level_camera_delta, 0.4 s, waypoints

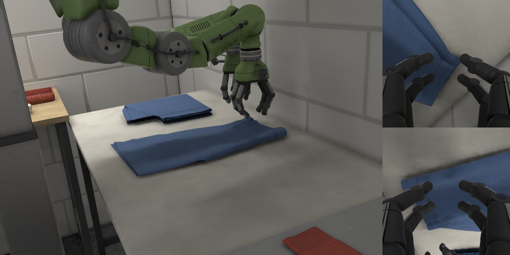R 149 348 1096, -1 100 -1, -96 -1 -26, 38, tips 18 -27 147, 18 27 146, -18 26 146, -18 -27 147. L 122 354 1273, 0 100 0, 56 0 83, 38, tips 18 27 146, 18 -27 146, -18 -27 147, -18 27 147. Base. Camera 452, -3 33 94, 100 9 0

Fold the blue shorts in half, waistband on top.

R569530539501475500501t500500500i500501500m500501499r500500500 L527524479500556500501t500500500i500500500m500500499r500500499 B500500500
